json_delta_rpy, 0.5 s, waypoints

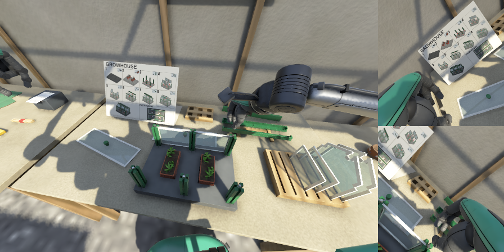R 445 -196 202, 8 0 -100, 99 -7 8, 14, tips 15 32 125, 23 61 125, 6 61 125, -10 40 66, -22 39 59. L 520 440 318, 0 0 -100, -94 34 0, 19, tips 15 -23 124, 15 -70 125, 7 -44 74, -10 -40 66, -21 -39 59. Base. Head -6 37. Camera 144 -9 493, 71 -8 -70, -10 -100 1

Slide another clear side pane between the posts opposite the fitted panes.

{"right": {"position": {"x": -27.1, "y": -98.6, "z": 28.5}, "rotation": {"roll": 0.0, "pitch": -0.6, "yaw": 29.2}, "grip": 0.14, "thumb": {"thumb_x": -0.3, "thumb_y": -0.5, "thumb_z": 0.0}, "index": {"index_x": 0.0, "index_y": 0.1, "index_z": 0.0}, "middle": {"middle_x": -0.2, "middle_y": -0.2, "middle_z": 0.0}, "ring": {"ring_x": 0.0, "ring_y": 0.0, "ring_z": 0.1}, "little": {"little_x": 0.7, "little_y": 0.4, "little_z": -0.8}}, "left": {"position": {"x": 0.2, "y": 0.6, "z": -0.4}, "thumb": {"thumb_x": 0.2, "thumb_y": -0.2, "thumb_z": -0.5}, "index": {"index_x": -0.1, "index_y": 0.1, "index_z": 0.0}, "middle": {"middle_x": 0.0, "middle_y": -0.1, "middle_z": 0.2}, "ring": {"ring_x": -0.1, "ring_y": -0.1, "ring_z": 0.2}, "little": {"little_x": 0.6, "little_y": 0.5, "little_z": -0.3}}, "head": {"pan": 0.1, "tilt": 0.0}}
